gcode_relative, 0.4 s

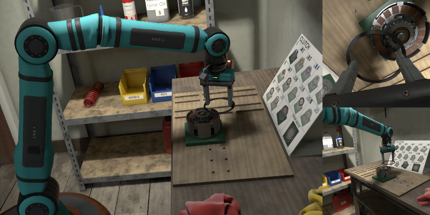R 761 -10 139, 0 0 -100, -82 57 -1, 70. Camera 402 -1146 793, 12 87 -48, 97 -20 -13

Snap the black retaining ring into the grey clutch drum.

G91 G1 X-41.8 Y6.4 Z-6.8 A0.1 B-0.2 C13.5 S77.0
